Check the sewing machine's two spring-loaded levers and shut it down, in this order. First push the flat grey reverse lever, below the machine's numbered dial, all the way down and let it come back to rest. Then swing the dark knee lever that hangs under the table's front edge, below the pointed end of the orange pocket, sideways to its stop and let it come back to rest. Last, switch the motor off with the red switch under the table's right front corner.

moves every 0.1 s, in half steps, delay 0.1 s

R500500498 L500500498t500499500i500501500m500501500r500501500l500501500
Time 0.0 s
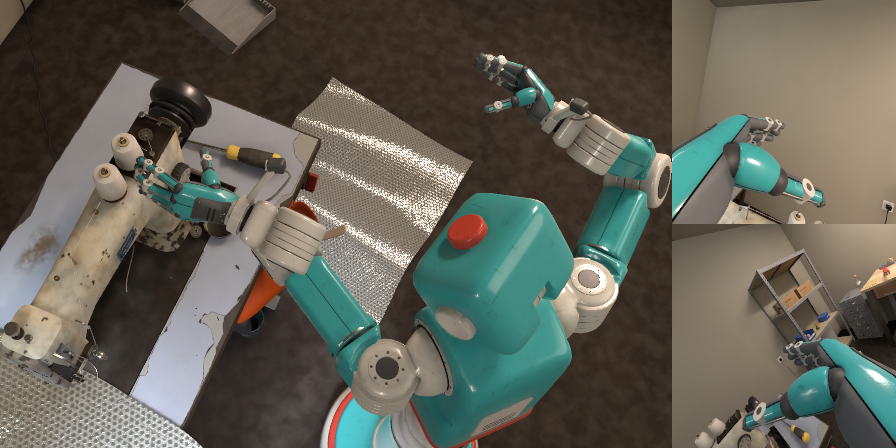C567 R561699387400497499499499600063t510492581i514569582m503570583r492570580l481569568e629741375 L466687350449520583582540541063t510508581i514431582m503430583r492430580l481431568e498737342

L500510502496500501500t500488501i500512501m500512500r500512500l500509504
L499526510490502499500t500487501i500513501
R501498496 L497546521482504499500t500487500i500512500m500512500r500511500l500508503
L494566531476504500500t500490500i500510500m500512500r500512500l500516501
L495580535470504500500t500489500i500510500m500512500r500512500
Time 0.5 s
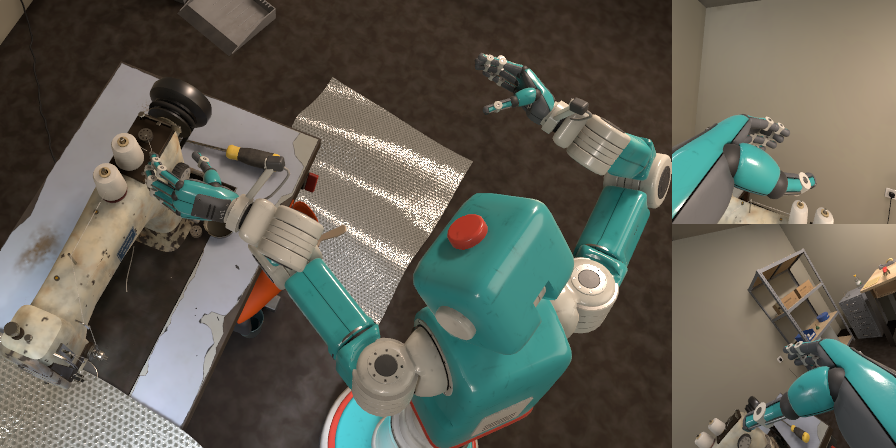C567 R561699387400497499499499600063t510492581i514569582m503570583r492570580l481569568e629741375 L465694354450529582583544535040t510494582i514444583m503443583r492442580l481441572e498741343

L497584535470506500500t500486500i500512500m500512500r500512500l500512500
L499584533470508500500t500488500i500513500m500512500r500512500l501507500
L501584532470510500500i500507500m500505500r500505500l501505500
L500584530472510502500t500495500i500506500m500506500r500506500l500505500
L502586530472510502500t501493498i500505498m500503499
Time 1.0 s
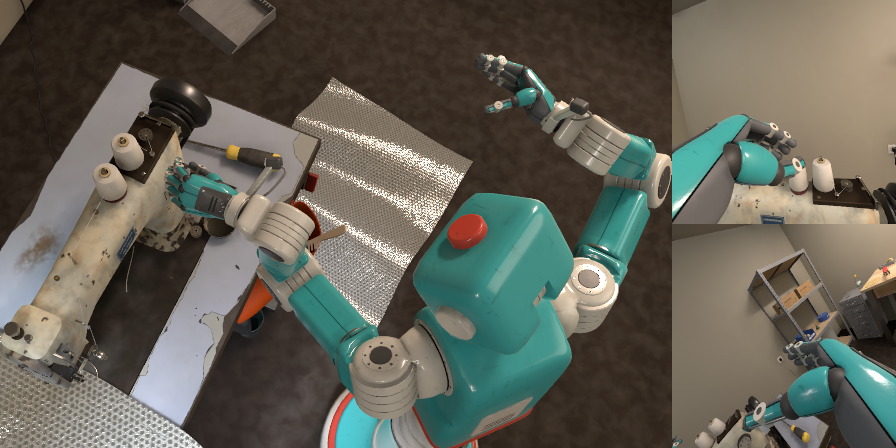C567 R561699387400497499499499600063t510492581i514569582m503570583r492570580l481569568e629741375 L465717363455550574584552516009t510479582i514460583m503459583r492458581l482457572e500759340

L502586530472510502500t502481491i499512495m500507497e509562462
L502586528472510502500t500499500i500500499m500501500e504556457
L502586526474512502500i500497501e510552458
L502586528474512504500e517546461
L504586528474512504500t500503501
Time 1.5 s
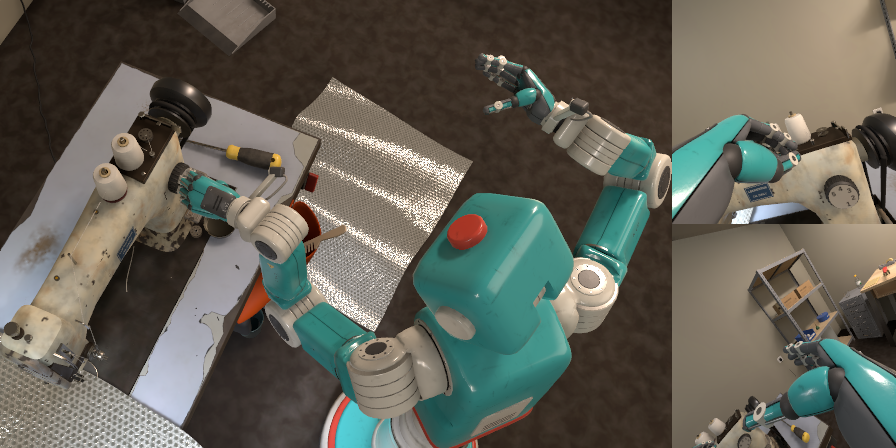C567 R561699387400497499499499600063t510492581i514569582m503570583r492570580l481569568e629741375 L466740371461566564583555495001t510474582i514463582m503462583r492461581l481460572e503775331

L504588526474512504500
L504588526476514502500
L504586526476514502500
L504586526476514503500
L504588526476514503500
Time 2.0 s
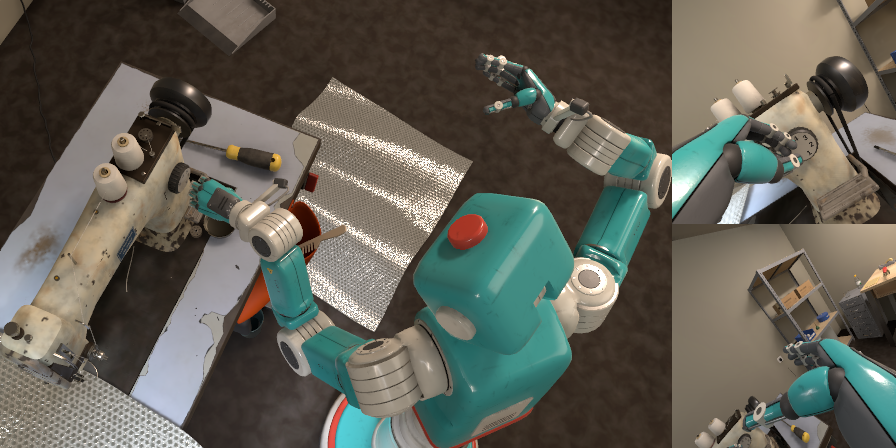C567 R561699387400497499499499600063t510492581i514569582m503570583r492570580l481569568e629741375 L467764378465578552580554472004t510476582i514462583m503462583r492461581l481460572e508784321

L503574520480512503500
L502552514486508502500
L501528506
L502510502498502500500
hold
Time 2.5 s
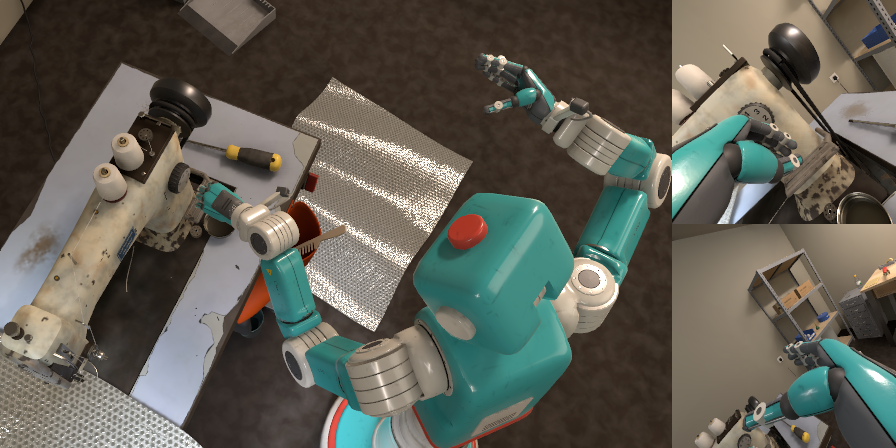C567 R561699387400497499499499600063t510492581i514569582m503570583r492570580l481569568e629741375 L467779382467584544576551460004t510476582i514462583m503462583r492461581l481460572e510787317

hold
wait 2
L499498496
L499496494
hold
hold
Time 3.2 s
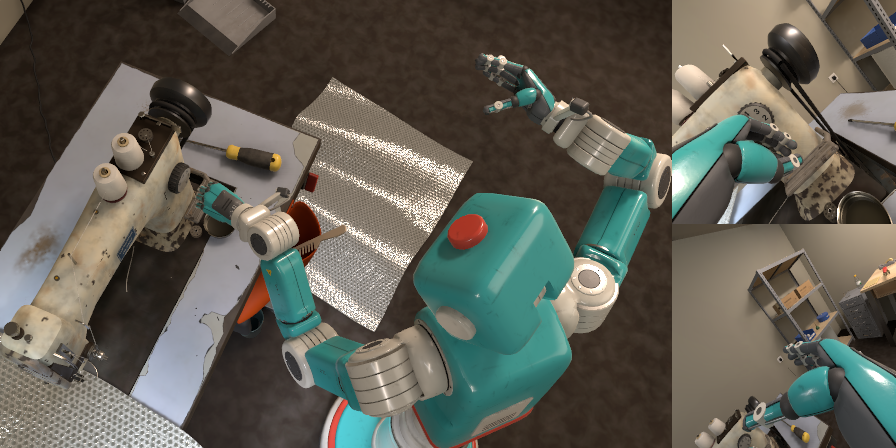C567 R561699387400497499499499600063t510492581i514569582m503570583r492570580l481569568e629741375 L467778382468584544576551459004t510476582i514462583m503462583r492461581l481460572e510787317

L500500498
L494506501
L486514504
L479524507
L479530507
L484532504
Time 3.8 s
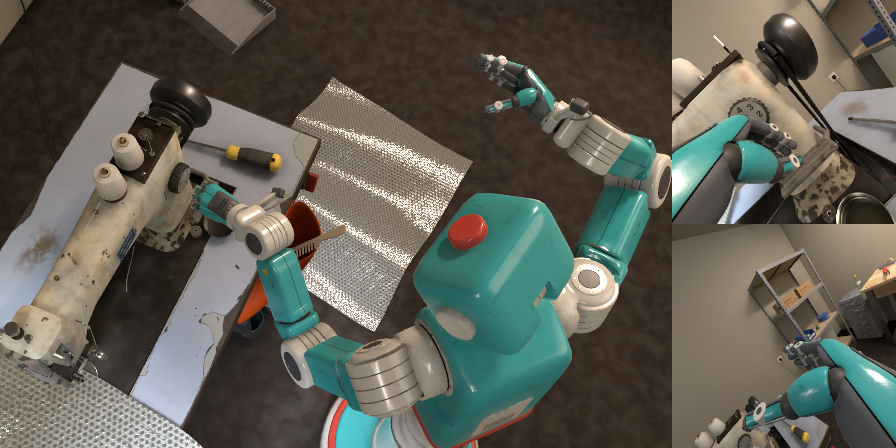C567 R561699387400497499499499600063t510492581i514569582m503570583r492570580l481569568e629741375 L465781383468584544576551459004t510476582i514462583m503462583r492461581l481460572e509787317

L490530501
L494530501
L496534501t499504501
L492536501t499506502
L490536501t499507502
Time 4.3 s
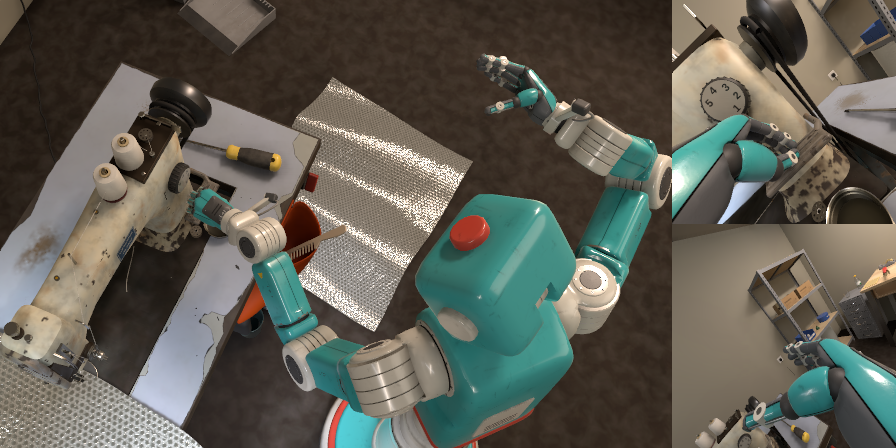C567 R562699386400497499499499600063t510492581i514569582m503570583r492570580l481569568e629741375 L462789384467584544576551459000t511472581i514462583m503462583r492461580l481460572e510787316

L490530501
L492524501t500502500
Lt500499499
Lt500499500
Lt500499500
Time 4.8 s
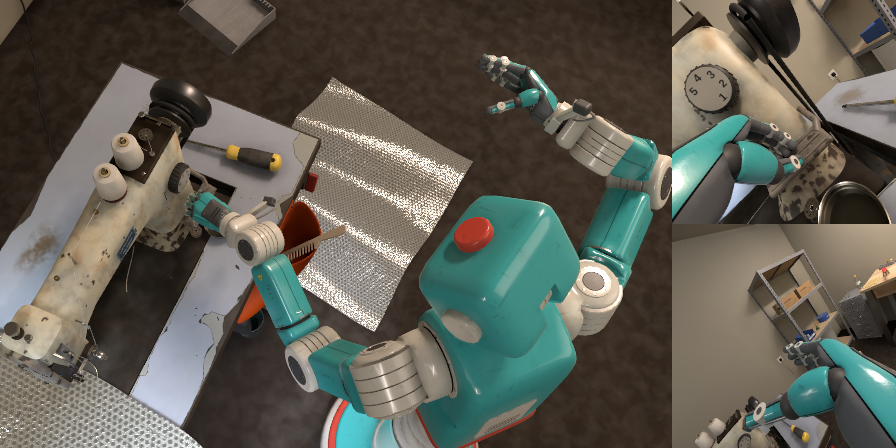C567 R562699386400497499499499600063t510492581i514569582m503570583r492570580l481569568e628741375 L461792385466583544575552460005t510477582i514462583m503462582r492461579l481460572e510787316

Lr499501502
Lt501494498i500503499
R491506505504500497500 L496516501t501487495i500507498m500502500r500500501
R482518513509498495500 L498510498t502484493i500508497m500503499
R471536524517496489500 L502500498t499504501i500498501m500499501
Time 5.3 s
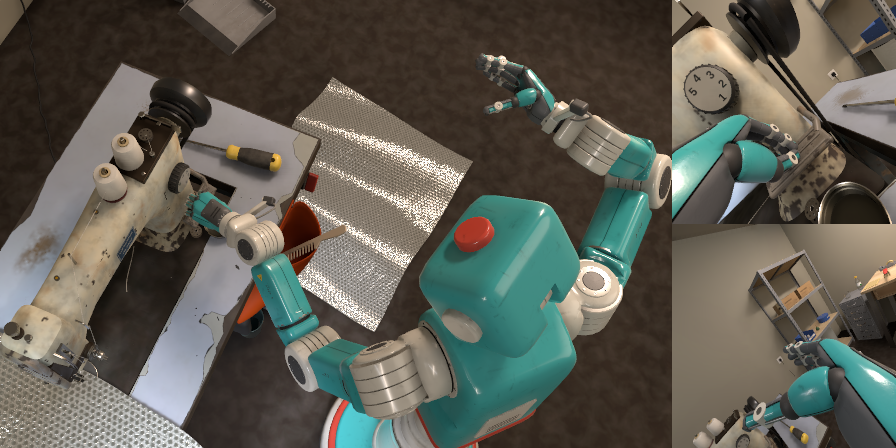C567 R561700387400498498498497600063t510492581i514569582m503570583r492570580l481569568e628741375 L461792385466583544575552459000t510470580i514465582m503463582r492462579l481460572e510787316

R463550536524494484500 L505488495r499500502
R475538524519496489500 L505490495m500497502r499500502
Lr499500502
R499500496 Lt500504502
L500504498t500504502m499498502
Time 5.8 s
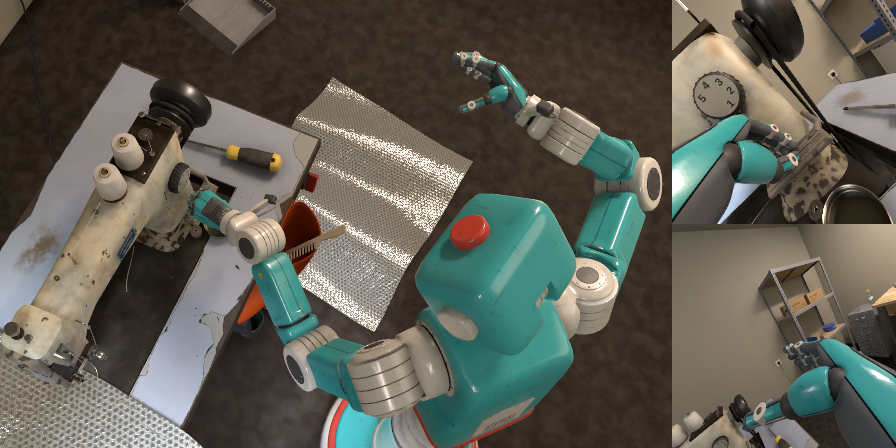C567 R555708393400506495495485599063t510492581i514569582m503570583r492570580l481569568e628747375 L462790384467584544576551459001t510473581i514462583m503463582r492462580l481460572e510788316

Lt500505502
L500500498500500500500
Lt500506501
Lt500507501r500499501
L498504498m500499500r500499500
Lt500508502
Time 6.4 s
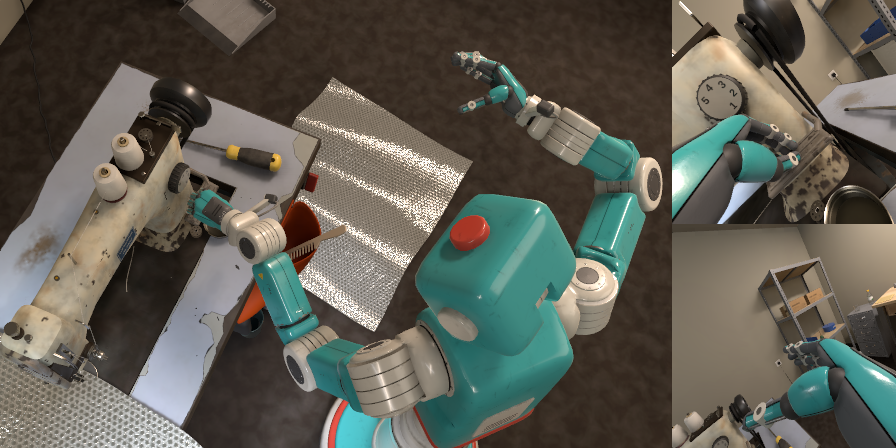C567 R555708393400506496495485599063t510492581i514569582m503570583r492570580l481569568e628747375 L462789384466583544575552459001t510473581i514462583m502462584r491462581l481460572e510788316

Lr500499500
Lt500508502m501499500
R492510503506498497500 L500500498500500498500t500509502
R482526513511498494500 L500494498499500496500m500501499
R469548523519496489500 L507490495t500510502
R460564532526494484500 L514486488502500498500t499510502
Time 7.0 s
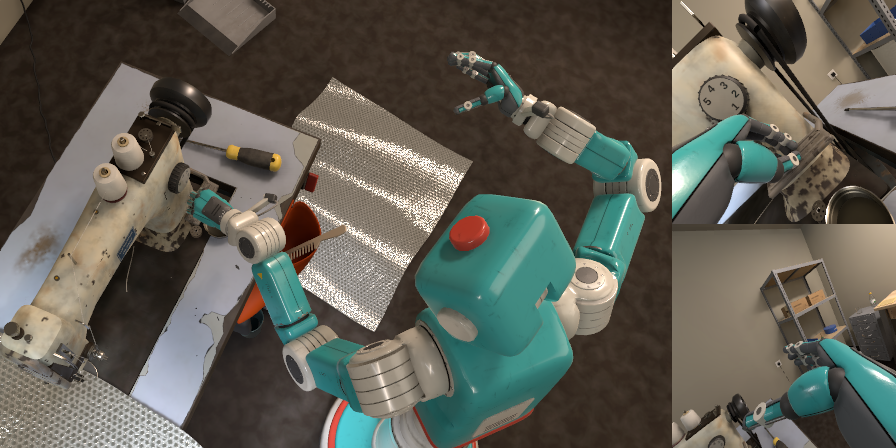C567 R554711394400508495493482598063t510492581i514569582m503570583r492570580l481569568e627748375 L462788384467584544576551459002t510474581i514462583m503461583r491461581l481460572e509787316

R457576537530494483500 L529496476506502499500t499512503
R457580535532494483500 L541512464510506499500e522522454
R460580532532494483500 L550528454512506498500t499503501r500502499e522524432
R462582532532494483500 L555536447514506498500t500495499e531522423
R464584532532494483500 L554536443514508498500t500493498e541516421
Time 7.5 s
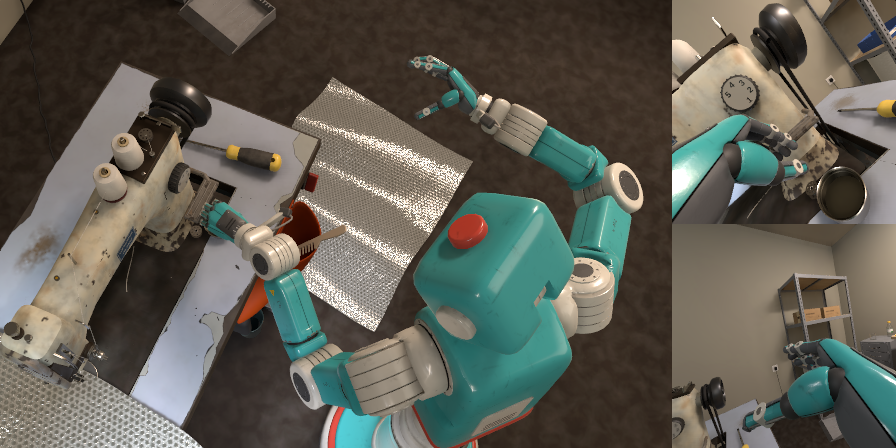C567 R543730404403524494484458590063t510492581i514569582m503570583r492570580l481569568e623757375 L470790378470582549576552460011t510484584i514462583m502462583r491460581l481460572e513791307

R468584531532494483500 L554536441512508498500e537508420
R472584528532494483500 L550536440512508498500t500497499e534498418
R474586526532496483500 L547534436512506498500e532490418
R477586522532496485500 L541536433510506497500e535482422
R480588517532494485500 L533538433508506497500e534478426
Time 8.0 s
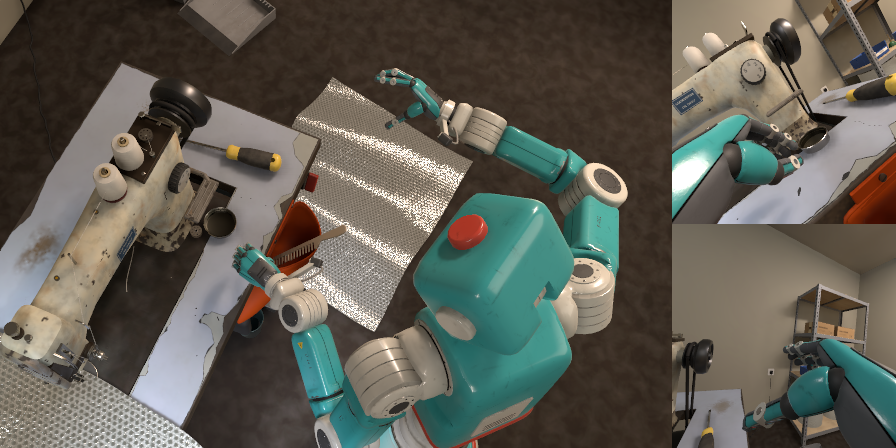C567 R534753413408540498471438573063t510492581i514569582m503570583r492570580l481569568e618760376 L484799363475576560574556461004t510476582i514462583m502462583r491462580l481460572e524792285

R482588515532496485500 L522542432506504497500e535476438
R484588513532496485500e462512504 L512544431504502497500e539476452
R489586506534496487500e460514502 L502550433499500496500
R492584503534496487500e460516500 L493554436
R495584497535496489500e461524494 L487556441495498497500
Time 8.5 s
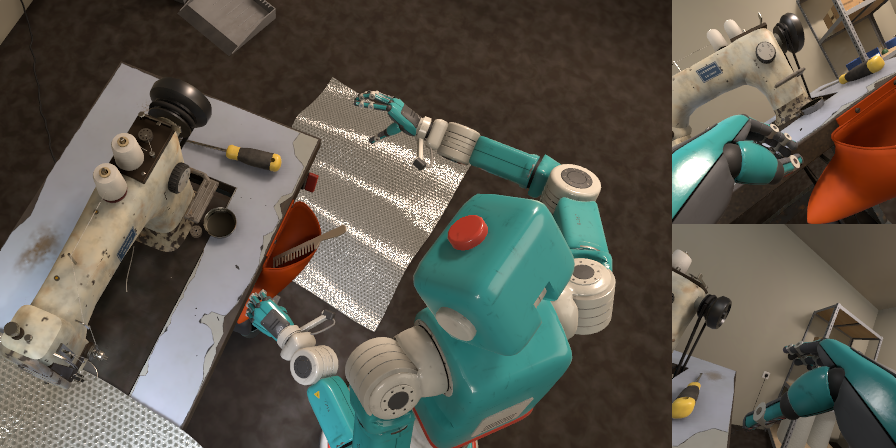C567 R530777417414550508460424551063t510492581i514569582m503570583r492570580l481569568e610763377 L489810346479574564574555461004t510476582i514462583m502462583r491462580l481460572e534786270

R497582492533498489500 L484558444493498497500
R498566488527498492500 L483550454
R500544488519498493500 L487536470496498499500
R503522492512500496500 L494518485
R503508495504500499500 L497506494
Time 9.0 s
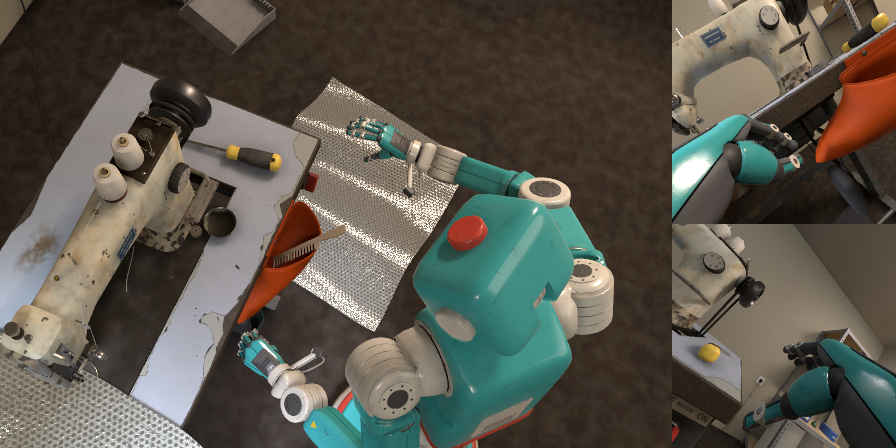C567 R529796416418554519452417528063t510492581i514569582m503570583r492570580l481569568e601769374 L485823333480577561576552460004t510476582i514462583m502462583r491462580l481460572e538785269

hold
hold
hold
L502498498
R501496496
hold
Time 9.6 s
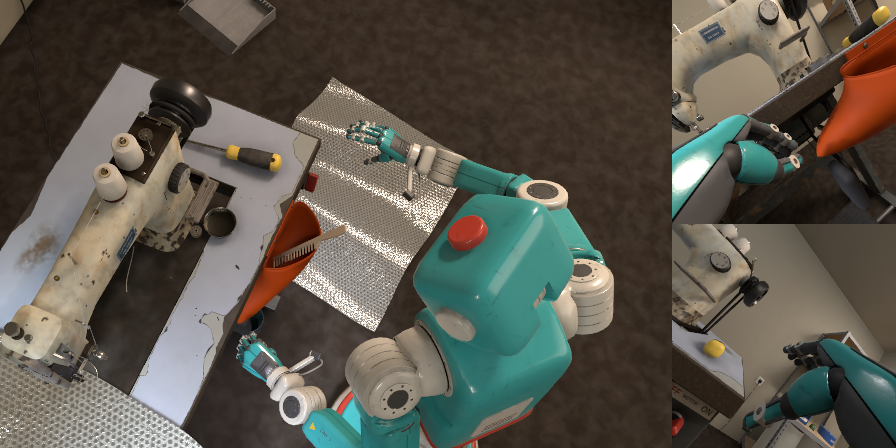C567 R529797416418554520452417527063t510492581i514569582m503570583r492570580l481569568e601770374 L485824333480577560576551460004t510476582i514462583m502462583r491462580l481460572e538785269

R501496496
hold
hold
hold
R502504498 L500504498
R502514498e498514500 L500514498e499514504
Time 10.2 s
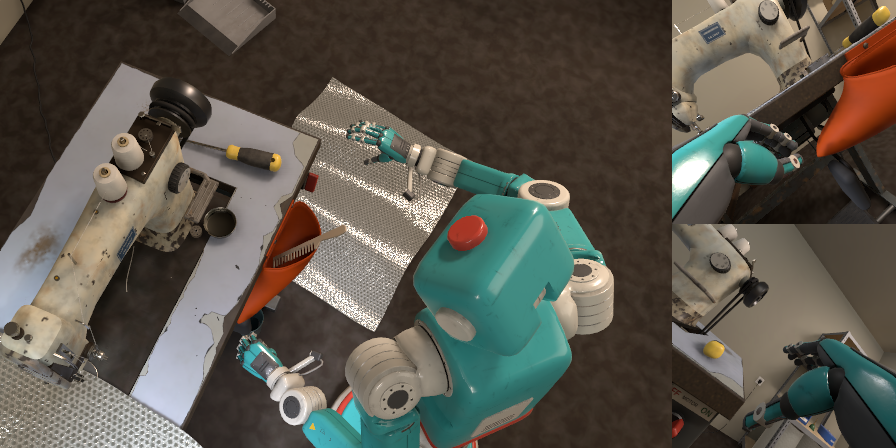C567 R529797416418554520452417527063t510492581i514569582m503570583r492570580l481569568e601770374 L485824333480577560576551460004t510476582i514462583m502462583r491462580l481460572e538785269

R502526498e500530502 L502526500e498528502
R502538498e503542504 L502538500e496538501
R502548498e498546502 L502548498e497544505
R502554498e494550501 L500554498e497546508
R500548498e496548503 L500550500e499544506
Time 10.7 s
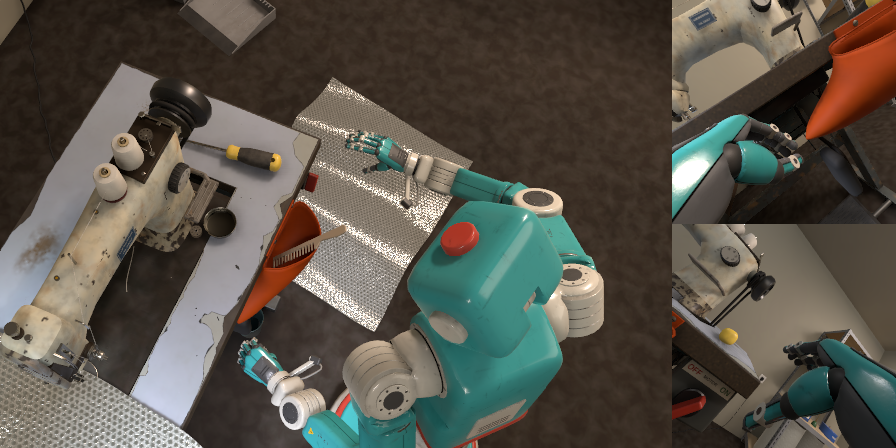C567 R530807416418554520452417527063t510492581i514569582m503570583r492570580l481569568e602778374 L485834332480577560576551460004t510476582i514462583m502462583r491462580l481460572e538793270

R500540498e503546504 L502544498e498542502
R502542498500500500500e503546504 L502544498e498542502
R502542498e503546504 L502540498e498540502
R502540498e503544506 L500540500e498540502
R502538498e503544506 L500540500e498540502
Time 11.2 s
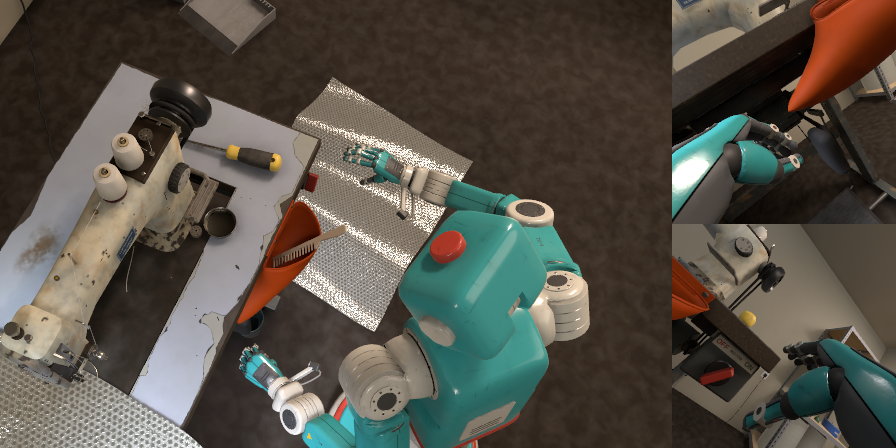C567 R529819416418554520452417527063t510492581i514569582m503570583r492570580l481569568e602791375 L485846332480577560576551460004t510476582i514462583m502462583r491462580l481460572e538804271

R502540498e503544504 L502542498e498540502
R500538498e503544504 L502540498e498540502
R500538498e503546504 L500540498e498540502
R502540498e503546504 L500542500e496542503
R502542498e503546504 L500542500e496542503
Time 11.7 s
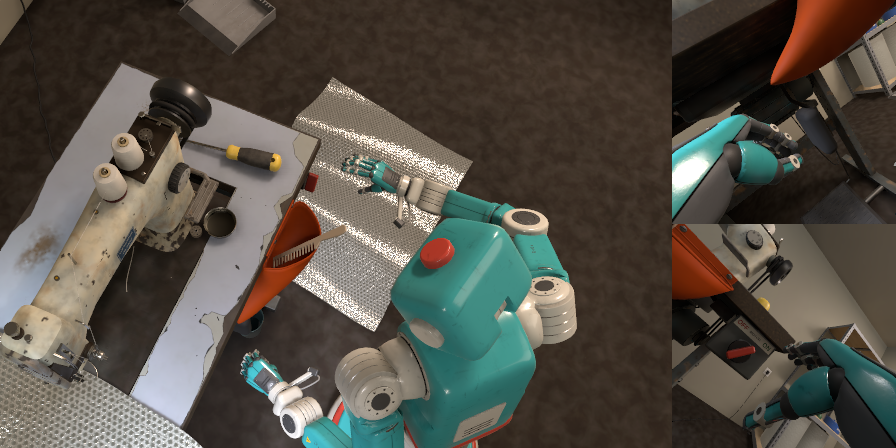C567 R529830416418554520452417527063t510492581i514569582m503570583r492570580l481569568e604803376 L485857332480577560576551460004t510476582i514462583m502462583r491462580l481460572e538814271

R502538498e505546505 L502540500e498540502
R500528498e509544505 L500532498e498538498
R500516498e509532505 L500520500e497528496
hold
hold
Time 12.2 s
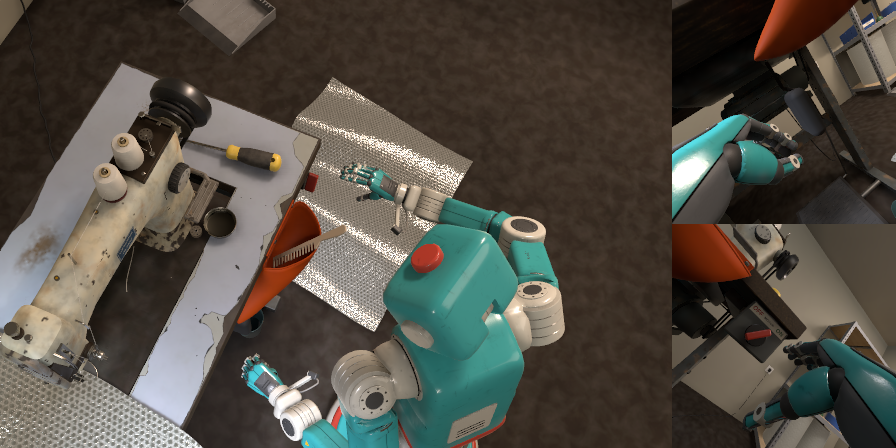C567 R529838416418554520451417527063t510492581i514569582m503570583r492570580l481569568e606814377 L485865333480577560576551460004t510476582i514462583m502462583r491462580l481460572e537823271

hold
hold
hold
L498500500502500502500
L486504504508500503500
L471508512514502502500
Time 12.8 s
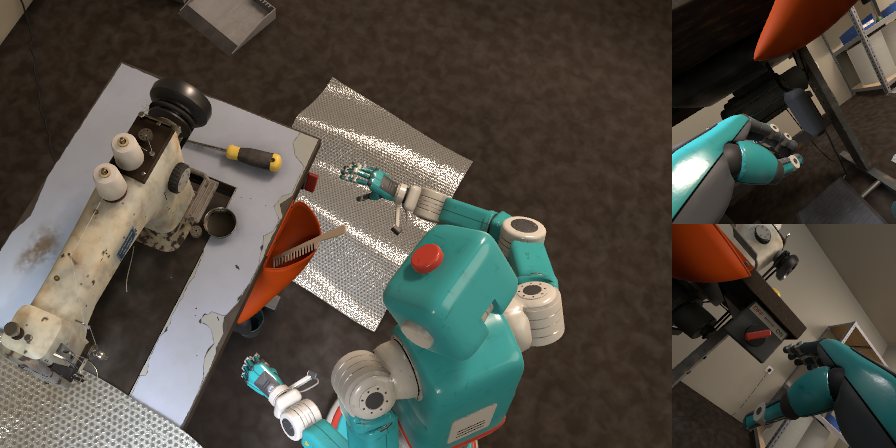C567 R529838416418554520452417527063t510492581i514569582m503570583r492570580l481569568e606814377 L485865333479577561576552460004t510476582i514462583m502462583r491462580l481460572e537824271

L453514523525504504500
L444518532531504506500
L451518540533504505500
L470514543529504506500
L490510542517502504500
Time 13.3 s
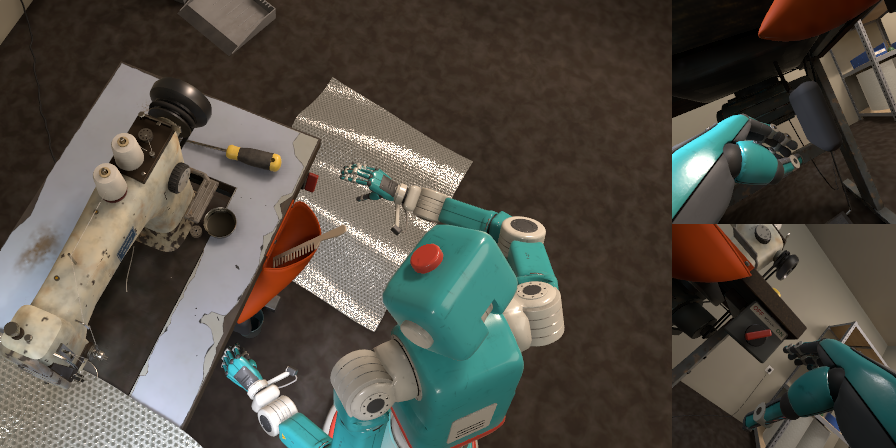C567 R529838416418554520452417527063t510492581i514569582m503570583r492570580l481569568e606814377 L474869340479561577573562471004t510476582i514462583m502462583r491462580l481460572e526830280

L506506540506500501500
L513504536
L518504540
L521504543
R502500500 L521502543i501498501
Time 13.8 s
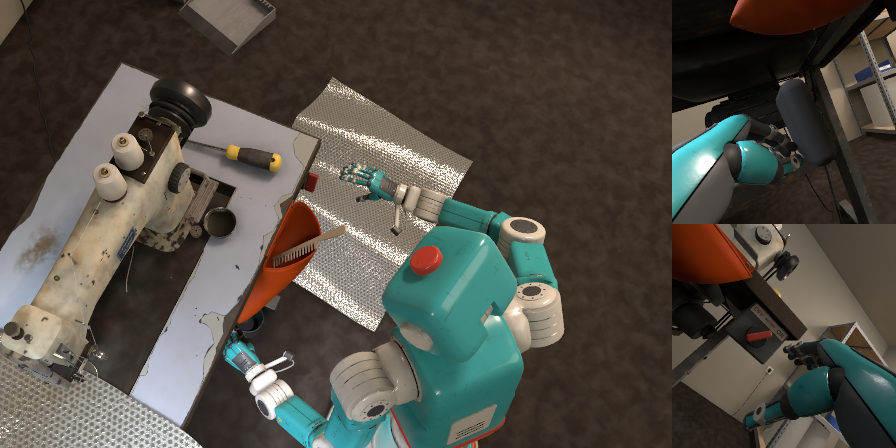C567 R529837415418554520451417527063t510492581i514569582m503570583r492570580l481569568e606814377 L473870349478554581572566476003t510476582i513464582m502462583r491462580l481460572e524834288

R504500499 L518500538
L515498532i502497501
hold
Li503496501
Li503495502
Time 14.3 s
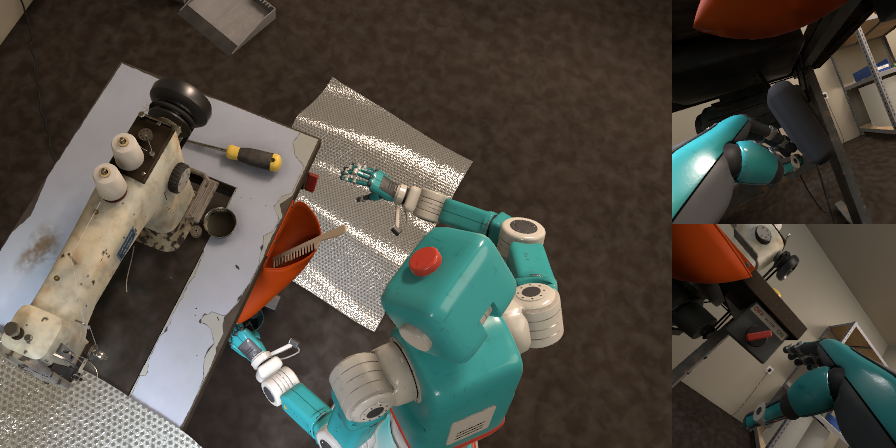C567 R529838415418554520451417527063t510492581i514569582m503570583r492570580l481569568e606814377 L475871355478554581572565476003t510476582i512464582m502462583r491462580l481460572e526835292

Li504495502
hold
R500500500 L508498511i504494503
R498500500 L505500503i504494503
R494498499 L499500494i504494503
R490498499 L495500482i505493502
R490500501 L493498477
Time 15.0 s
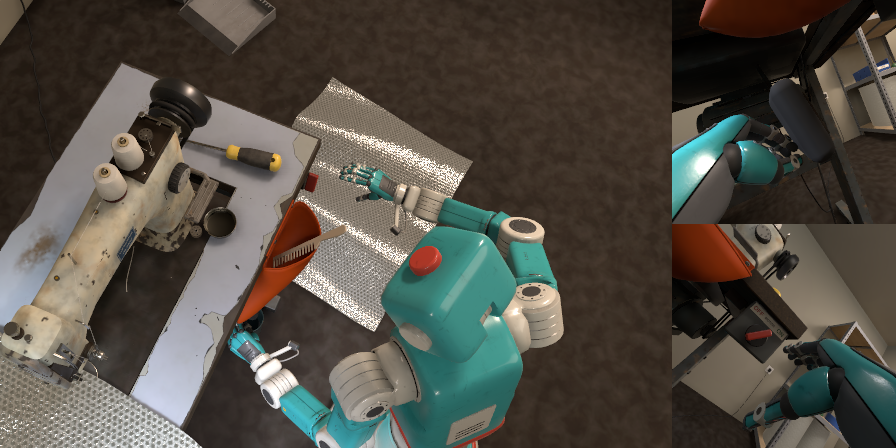C567 R529838416418554520452417527063t510492581i514569582m503570583r492570580l481569568e606814377 L475871353478554581572565476003t510476582i513465582m502462583r491462580l481460572e525835291

R490500501 L492496475i505492502
R490500499 L494492471
R490500499 L495490466i504492502
R490498499 L509488462
R490498499 L528490453i501495501
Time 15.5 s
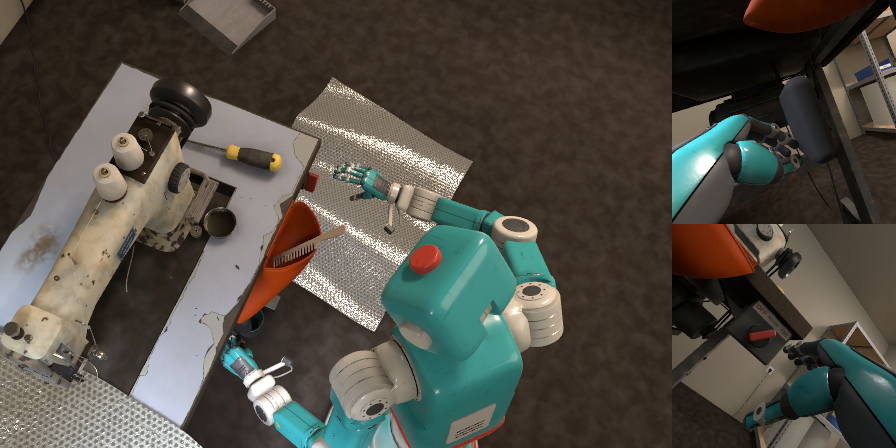C567 R526838416418554520452417527063t510492581i514569582m503570583r492570580l481569568e602814377 L472870345478554581572565476005t510476582i516461584m502462583r491462580l481460572e523833285

R488498498 L547490447i497503499
R488498498 L563492448i496506498
R492498499 L563492458
R496500501 L548494471
L528496484
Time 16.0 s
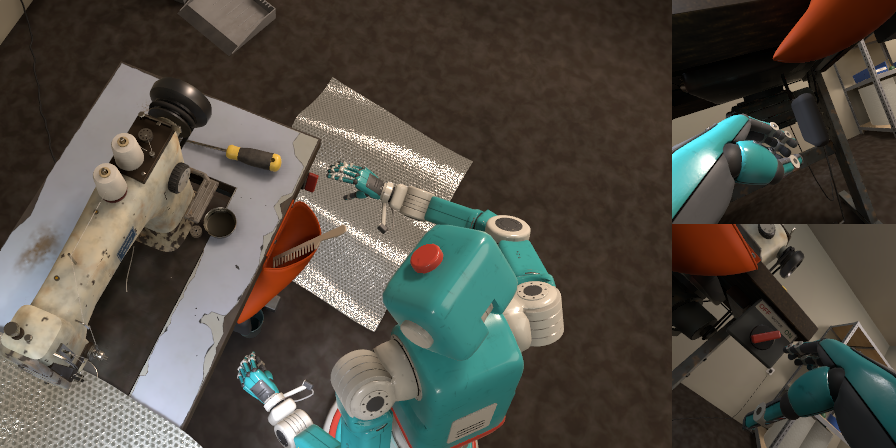C567 R523838416418554520452417527063t510492581i514569582m503570583r492570580l481569568e599814378 L484868333478554581572565476004t510476582i515461583m502462583r491462580l481460572e534828275

R500498498
R500496498502500502500 L504500499
hold
R502498498
hold
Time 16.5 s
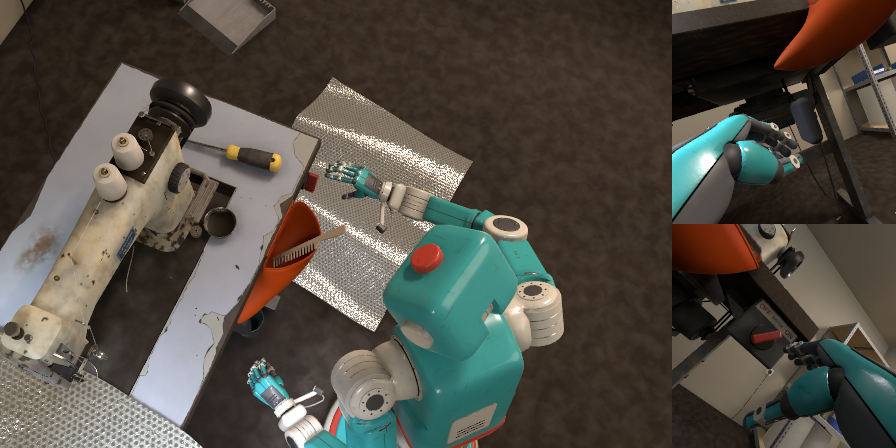C567 R522838417418553520452416526063t510492581i514569582m503570583r492570580l481569568e598814378 L488868331478554581571565475004t510476582i514462582m502462583r491462580l481460572e536826274

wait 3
L500500500
hold
hold
R494498499 Lt500507500i500493500m500493500r500493500l500494500
R484498502 Lt500519500i500482500m500484500r500482500l500485501
R476496503 Lt500529500i500472500m500472500r500472500l500476498
R474496502 Lt500526499i500475499m500477501r501476500l499480496
R481492495 Lm500483500r501485499l501488496
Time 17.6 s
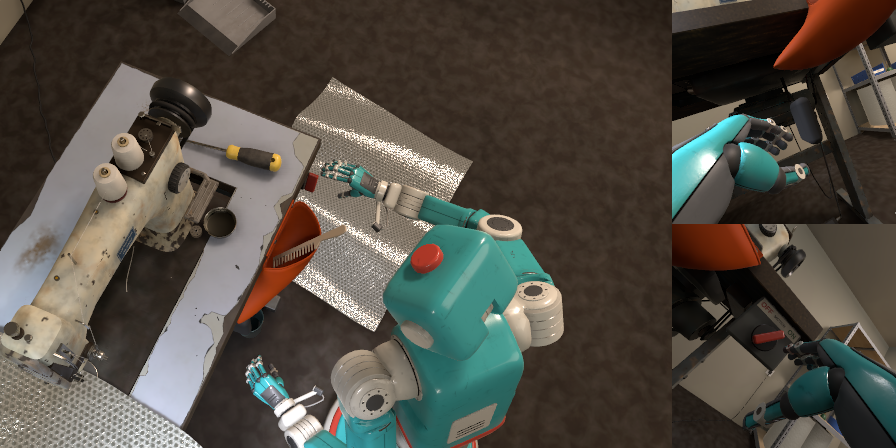C567 R519838418418553520452416526063t510492581i514569582m503570583r492570580l481569568e594814378 L488868331478554581571565475035t510492583i514446583m502447583r491446581l481446573e536826274

R488488488 Lr500493499l501493497
R494484485 L502498500
R495484482500500500500
R495486479i502503499
R492488475i503505499
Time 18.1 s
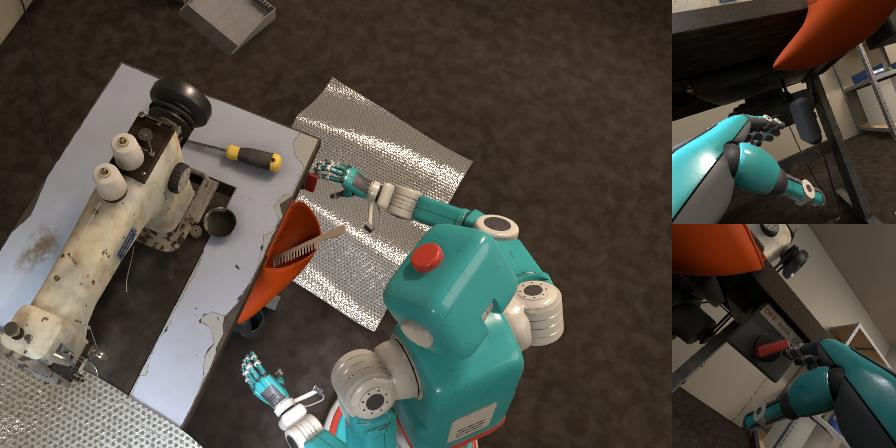C567 R516836416418554520452417527063t510492581i510565583m503570583r492570580l481569568e594814377 L488868332478554581571565475063t510508581i514431582m502430583r492430580l482432568e536826274

R493492479i504506498
R494496485i504506498
Ri503502499
Ri501501500
R502498498
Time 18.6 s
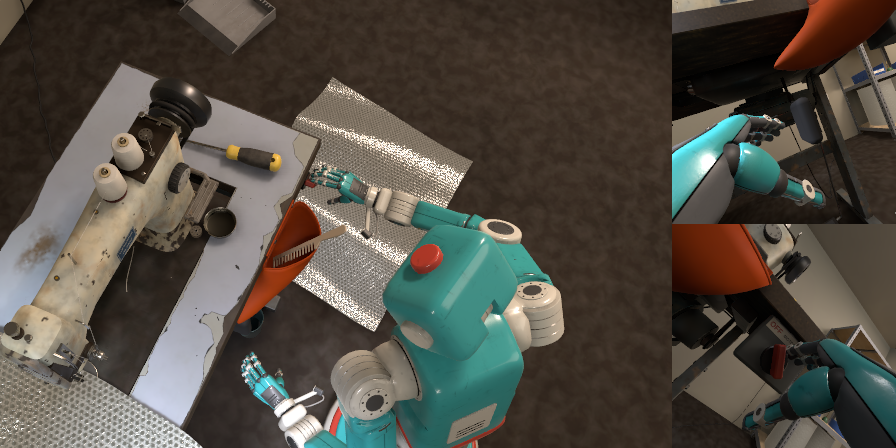C567 R514835412418553520452416527063t510492581i514569582m503570583r492570580l481569568e595816376 L488868331478554581572565475063t510508581i514431582m502430583r491430580l482431568e536826274

hold
hold
R512498496
R527496494
R550496495i500499500e547494503
R568498496
